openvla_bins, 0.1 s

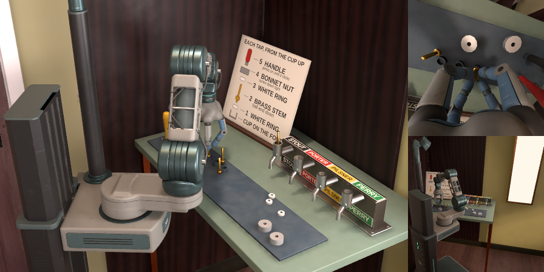R 13 21 1978, 2 89 46, -1 -46 89, 22, tips 0 -21 157, 21 0 157, 0 21 157, -21 0 157. Base. Camera 1011, -2 -89 -46

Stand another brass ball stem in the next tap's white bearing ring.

128 129 128 128 128 128 35 128 128 128 128 128 128 128 128 128 128 128 128 128 128 128
